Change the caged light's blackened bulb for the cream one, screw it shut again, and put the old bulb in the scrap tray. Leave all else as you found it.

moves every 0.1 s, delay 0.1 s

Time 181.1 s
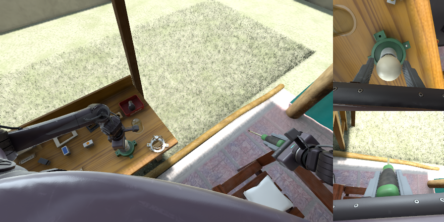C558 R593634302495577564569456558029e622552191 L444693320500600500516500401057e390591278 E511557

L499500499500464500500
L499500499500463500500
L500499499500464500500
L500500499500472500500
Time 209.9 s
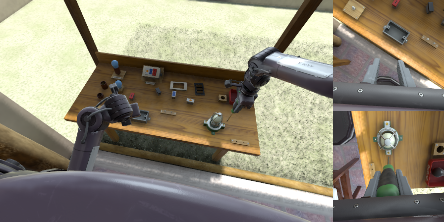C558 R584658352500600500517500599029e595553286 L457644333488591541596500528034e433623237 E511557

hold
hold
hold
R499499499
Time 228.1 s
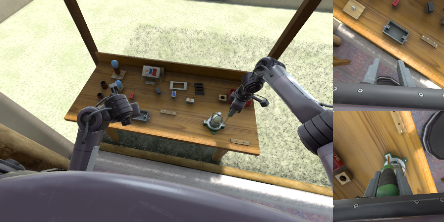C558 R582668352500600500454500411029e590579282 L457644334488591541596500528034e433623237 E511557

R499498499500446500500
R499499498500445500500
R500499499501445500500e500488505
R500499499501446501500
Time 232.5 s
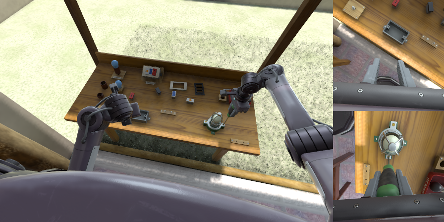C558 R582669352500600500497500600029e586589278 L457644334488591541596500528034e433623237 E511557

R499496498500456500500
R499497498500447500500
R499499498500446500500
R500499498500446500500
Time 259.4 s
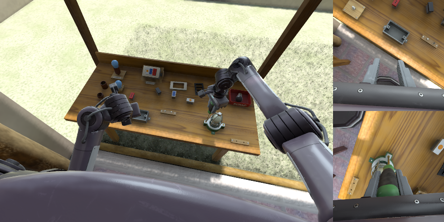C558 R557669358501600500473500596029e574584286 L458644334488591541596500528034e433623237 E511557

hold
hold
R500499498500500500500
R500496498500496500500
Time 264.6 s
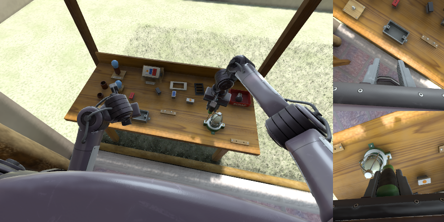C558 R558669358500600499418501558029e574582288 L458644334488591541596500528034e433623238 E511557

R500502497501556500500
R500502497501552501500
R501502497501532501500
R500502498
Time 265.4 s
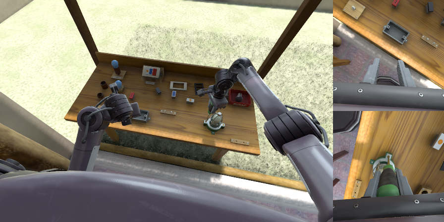C558 R557669358500600500475500597029e574585286 L458644334488591541596500528034e433623238 E511557

R500499498
R500496498500497501500
R500495498500477501500
R500496498500456500500
R501498497500448500500
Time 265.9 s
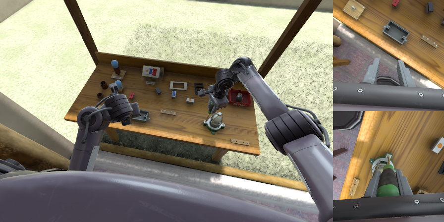C558 R557668357499600500461500592029e574585285 L457644334488591541596500528034e433623237 E511557

R501498497500447500500
R501499498500446500500
R500498499500446500500
R500499499500446500500
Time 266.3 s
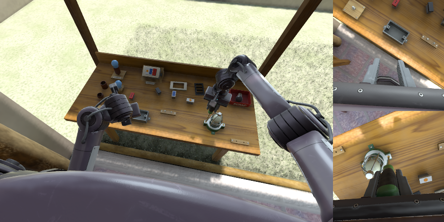C558 R558668357500600500403500525029e575581287 L457644334488591541596500528034e433623237 E511557

R500499498501445500500
R500498498501445500500
R500498498500446500500e497489506
R500498498500446500500
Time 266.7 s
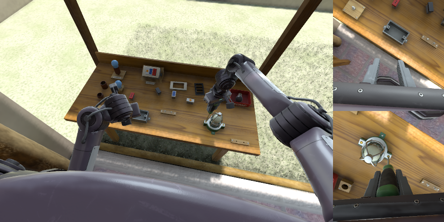C558 R558668357500600500411500454029e576580288 L457644334488591541596500528034e433623237 E511557

R500499498500446500500
R500499498500446500500
R500498499500446500500
R500498499501446500500
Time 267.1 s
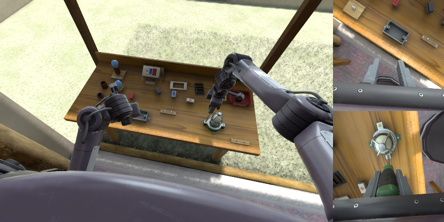C558 R558668357500600500474499403029e576576289 L457643334488591541596500528034e433623237 E511557

R500499498501446500500
R500499498500446500500
R500498498500446500500
R500498498501446500500
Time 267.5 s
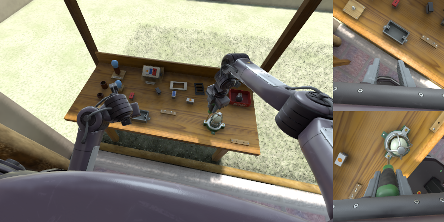C558 R558668357500600500554500416029e576573291 L457643334488591541596500528034e433623237 E511557

R500499498501446500500
R500499498500445500500
R500498498500445500500
R499499498500446500500
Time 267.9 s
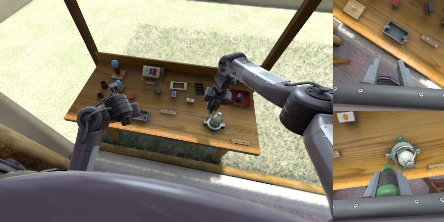C558 R557668357500600500600500494029e576568292 L457643334488591541596500528034e433623237 E511557

R500500498500450500500
R500502498500469500500
R500503498500493500500
R500503498501522500500
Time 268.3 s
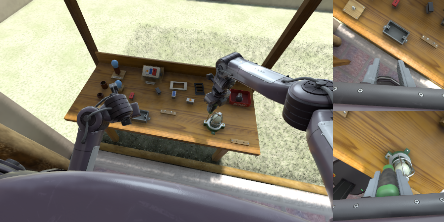C558 R558668357500600500587500549029e575566293 L458643334488591541596500528034e433623237 E511557

R500502498501544500500
R500501498500553501500
R501502498500555501500
R500502498500555500500
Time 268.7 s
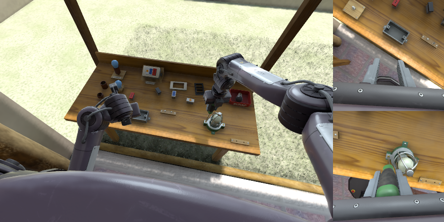C558 R557669358500600500600500498029e575569292 L458643334488591541596500528034e433623237 E511557

R500502498500556500500
R500502497501556500500
R501502497501555501500
R501502498501555501500
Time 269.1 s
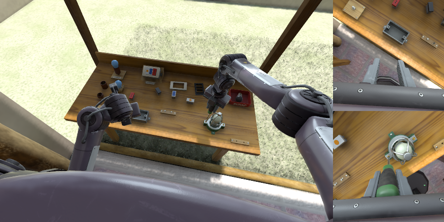C558 R558669358501600500566499425029e575573291 L458643334488591541596500528034e434623237 E511557

R501502498500555501500
R500502498500555501500
R500502497500555500500
R500502497501556500500e499504499
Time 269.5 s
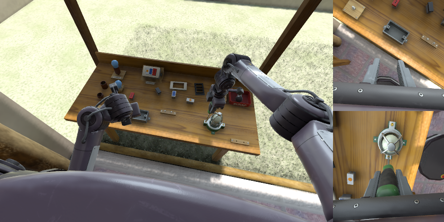C558 R558669358500600500479500402029e574577290 L458643334488591541596500528034e433623237 E511557

R500502497501556501500
R500502498500555501500
R500502498500555501500
R500502497500555500500
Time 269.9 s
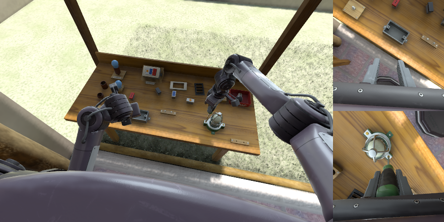C558 R558669358500600500419500441029e574578289 L458644334488591541596500528034e433623238 E511557

R500502497501556501500
R500502497501556501500
R500502498500555501500
R500502498500555501500
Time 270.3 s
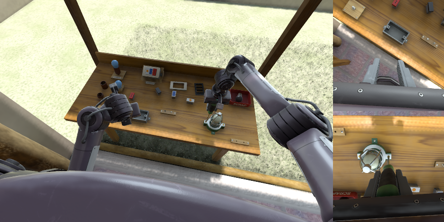C558 R558669358500600500405500530029e574582288 L458644334488591541596500528034e433623238 E511557

R500502498501556500500
R500502497501556500500
R500502498500551501500
R500502498500532501500
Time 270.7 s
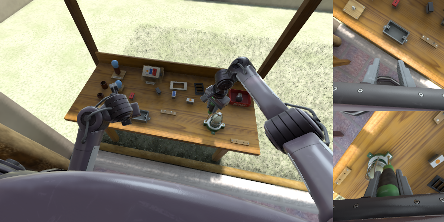C558 R557669357501600500449500586029e574585286 L458644334488591541596500528034e433623237 E511557

hold
hold
hold
R500498497
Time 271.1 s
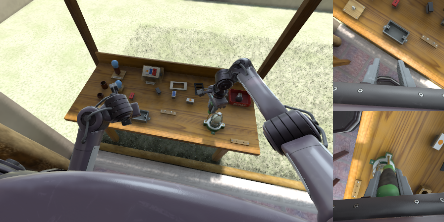C558 R557669358500600500475500597029e573586286 L458644334488591541596500528034e433623238 E511557

R500496497500497500500
R500495498500478500500
R500496498500457500500
R501498497500448500500
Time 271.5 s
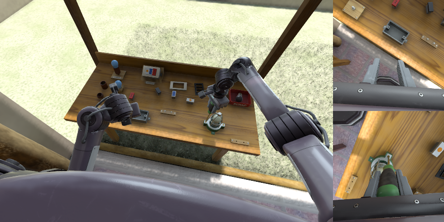C558 R557668357500600500453500588029e574585285 L457644334488591541596500528034e433623237 E511557

R501499498500446500500
R501499499500446500500
R500498499500446500500
R500498498500446500500
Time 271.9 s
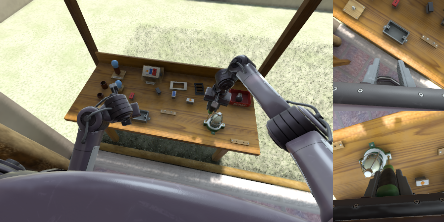C558 R558668357500600500403500525029e575583287 L457644334488591541596500528034e433623237 E511557

R500499498500446500500
R500499498500445500500
R500498498500445500500
R500498498500446500500e498489505
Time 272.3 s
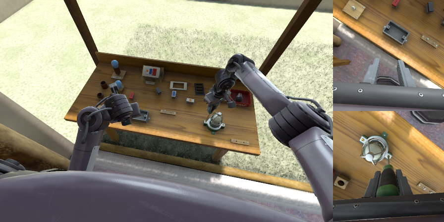C558 R558668357500600500416500445029e575580288 L457644334488591541596500528034e433623237 E511557

R500498499500446500500
R500499498500446500500
R500499498500446500500
R500498498501446500500
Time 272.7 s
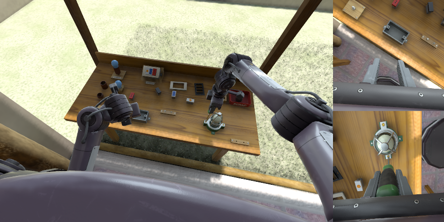C558 R558668357500600500484500401029e575576289 L458644334488591541596500528034e433623237 E511557

R500498498501445500500
R500499498500446500500
R500498499500446500500
R500499499500446500500
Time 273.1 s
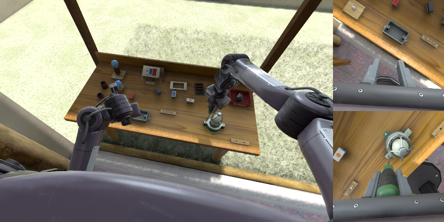C558 R557668357500600500570500429029e576573291 L457644334488591541596500528034e433623237 E511557

R500499498500446500500
R499498498500446500500
R499498498501445500500
R500499497501445500500
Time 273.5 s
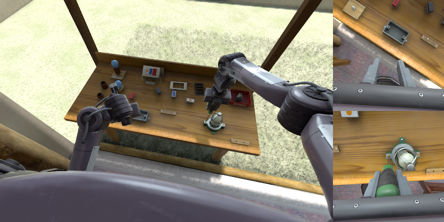C558 R557668357500600500600500493029e576570291 L457644334488591541596500528034e433623237 E511557

R501500497500450500500
R500502498500469500500
R500504499
R500502498500499500500
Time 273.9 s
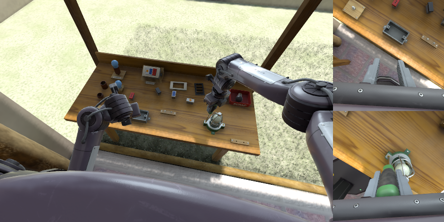C558 R557669357500600500587500550029e576567292 L457644334488591541596500528034e433623237 E511557

R500502498
hold
hold
R500502498500523500500
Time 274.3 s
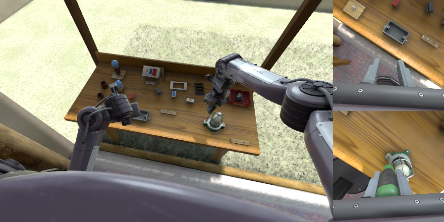C558 R558669358500600500586500550029e575567293 L458644334488591541596500528034e433623238 E511557

R500502498500547500500
R500501498500555501500
R501501497501555501500
R501501497501556501500
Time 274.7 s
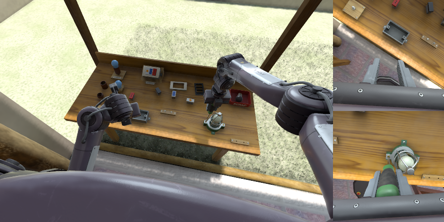C558 R557669358500600500599500488029e574570292 L458644334488591541596500528034e433623237 E511557

R501501498500556501500
R500501498500555500500
R499502498500555500500
R500502498500556500500
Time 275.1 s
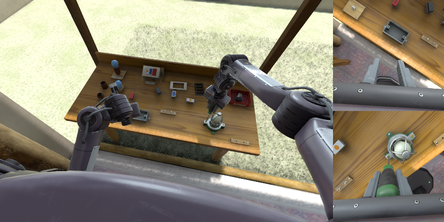C558 R557669358500600500558500419029e575574291 L457644334488591541596500528034e433623237 E511557

R500502497501556501500
R501501497501555501500
R501501498500555501500
R500502498500556501500
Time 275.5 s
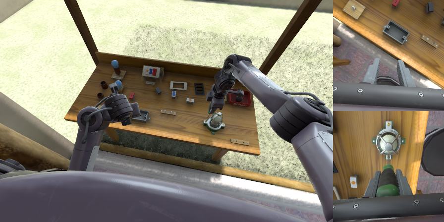C558 R558669358500600500479500402029e575577289 L458644334488591541596500528034e433623237 E511557

R499502497501556500500
R500502497501555500500
R500502498500555501500
R500502498500556501500e497502499
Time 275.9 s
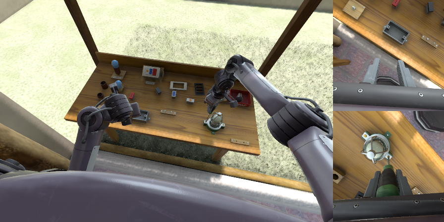C558 R558669358501600500414500450029e575580288 L458644334488591541596500528034e433623238 E511557

R500502497501556500500
R500502497501556501500
R500502498500556501500
R500502498500556501500
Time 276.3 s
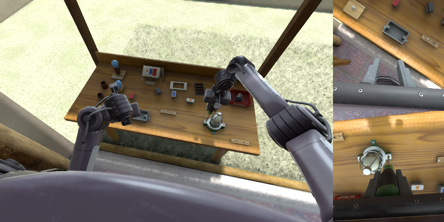C558 R558669357500600500405500530029e575582287 L458644334488591541596500528034e433623238 E511557

R500502498501556500500
R500502498501556501500
R500502498501553501500
R500502498500534501500
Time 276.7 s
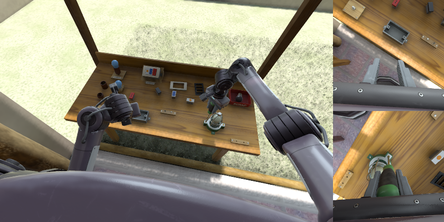C558 R558669357500600500456500590029e574585286 L458644334488591541596500528034e433623238 E511557

R500502498500514501500
hold
R500502498500504500500
R500499498500500500500
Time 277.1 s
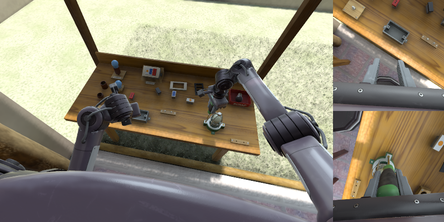C558 R557669358500600500473500596029e573586286 L458644334488591541596500528034e433623238 E511557

hold
hold
R500499498
hold
R500498498 L501500499
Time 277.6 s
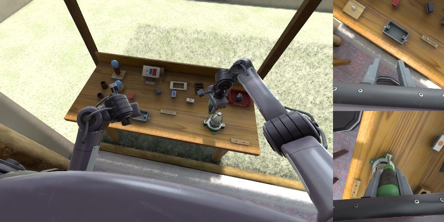C558 R557669357500600500473500596029e573586285 L457644334488591541596500528034e433623237 E511557

R499491498 L505501500501498497500
R497484498 L509502502503495493500
R490482500 L514504503504492490500
R483484500500499500500 L517506504504491487500
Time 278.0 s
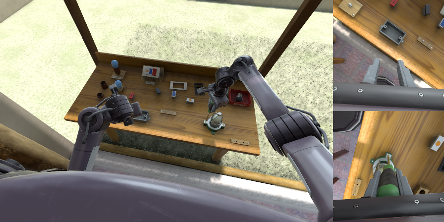C558 R556665357500600500473500596029e574586285 L460645334492590543594492533034e431622237 E511557

R485489500500493501500 L518506505505491486500
R492495499501487502500 L519506506505490485500
R497498498501484503500 L520506506504490485500
R499499498501483503500 L521505505503491485500
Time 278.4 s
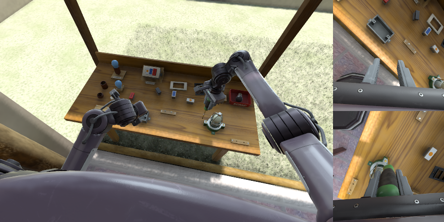C558 R551661358498600500460499592029e572585286 L469648337505588548584470546034e422620239 E511557

R500498499502482503500 L521505505503491485500
R499498499502482503500 L520506504502491484500
R498499498502482502500 L519505504502491484500
R498498498502482502500 L520505505502491484500
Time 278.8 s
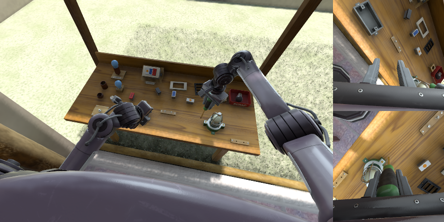C558 R550661358493600502437495577029e574585286 L478650340518583552567450556034e415618241 E511557

R498498498502482503500 L520506505501491484500
R499498498502482503500 L520506504500492484500e516506493
R499499498502482502500 L520505504500492484500
R498498498503482502500 L520505504499492484500
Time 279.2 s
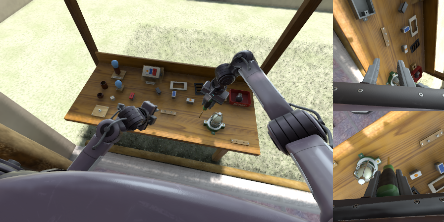C558 R549661358489599502416489553029e576585285 L488653343532576557542435563034e419619238 E511557

R498498498503482502500 L520505505499493484500
R498499498503482502500 L520504505499493483500
R498499499503482502500 L519505504498493483500
R498498499504482502500 L519505504497493483500
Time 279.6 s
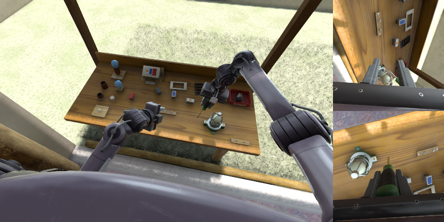C558 R549661358485599503406485531029e577585285 L495656345543569559520430568034e425621235 E511557

R498498498504483503500 L519505504497494484500e524504499
R498499498504483503500 L519504505497495484500
R498498498504482502500 L520504505496495483500
R498498498504482502500 L519504504496495483500
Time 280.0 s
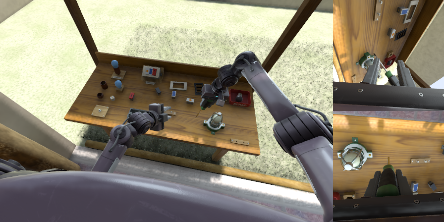C558 R547661358480598505402480499029e579585284 L505658348555559559493433573034e437623234 E511557

R498498499504482502500 L518505504495495483500
R497498498505483502500 L518505504495495483500
R497498498505483502500 L518504504495496484500
R498499498505483502500 L517503503495497485500
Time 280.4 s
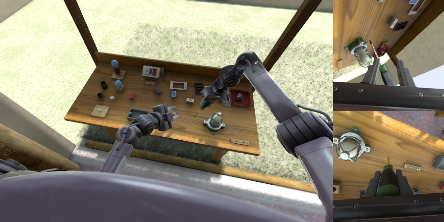C558 R547660358476597505406478475029e580585283 L512661350564549560473442577034e442623235 E511557

R499499499505483501500 L513503502496498488500
R498499498505482501500 L509502501497499492500
R497498498506483502500 L504500500498499496500
R497498498506483502500 L501499499
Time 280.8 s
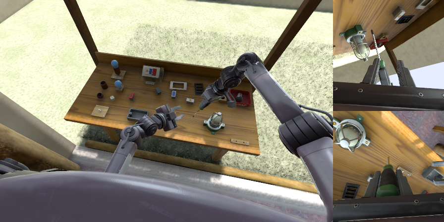C558 R546660358472596506418480446029e582584282 L518662351569542559462452579034e447623237 E511557

R497498498506483502500
R498498499506483501500
R498498498506483501500
R497498499507483502500
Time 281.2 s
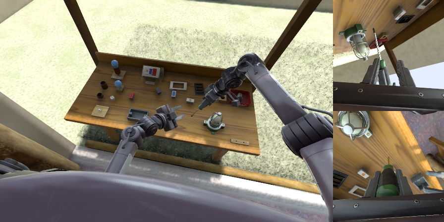C558 R545660358468595507436484425029e583584282 L518662351569542559462452579034e448623237 E511557

R497499499507483502500
R497499498507483501500
R498498498507483501500
R498498498507483502500
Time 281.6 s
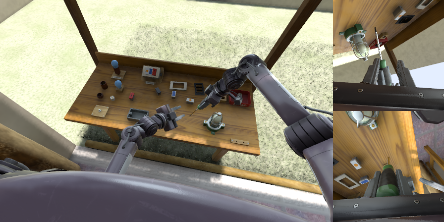C558 R544660358464593508459492409029e585584282 L518662351569542559462452579034e447623237 E511557

R498498498507484502500
R497498498508484501500
R497498498508483501500
R498499498508483501500
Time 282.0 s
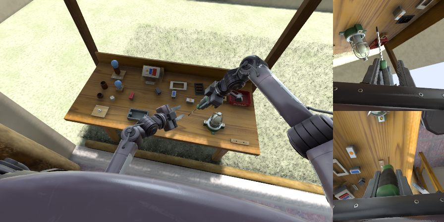C558 R543660358460591509480501402029e586584281 L518662351569542559462452579034e447623237 E511557

R498498499508484501500
R497498499508484501500
R497498498509484501500
R498498498509484502500
